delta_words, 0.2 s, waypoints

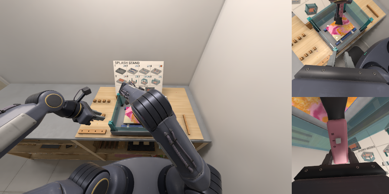R -1 537 513, 49 73 48, -68 -1 73, 44. L -230 428 264, 34 88 33, 70 0 -72, 26. Base. Head 0 47. Camera 730, 0 73 68, 100 0 0

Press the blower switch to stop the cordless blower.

R left 2 up 1 near 1 tipaway 0 close 10 L right 0 B500500500
